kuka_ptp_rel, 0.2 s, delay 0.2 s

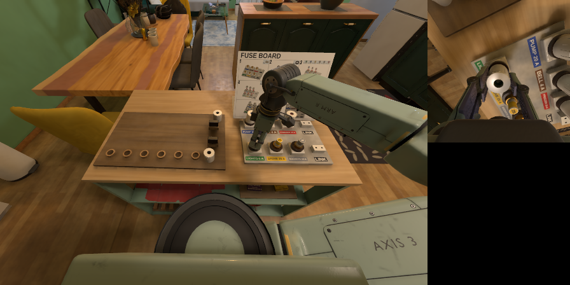R joints 90 110 -84 124 -70 83 147, 579 -165 89, 0 0 -100, 92 -40 0, 41. Torso joints 596. Base. Head 1 53. Camera 230 1 536, 60 1 -80, 1 -100 0

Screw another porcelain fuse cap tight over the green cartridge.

PTP_REL {A1 -0.41, A2 -2.69, A3 1.37, A4 0.03, A5 -1.45, A6 2.58, A7 -21.86}
GRIP(55.8)
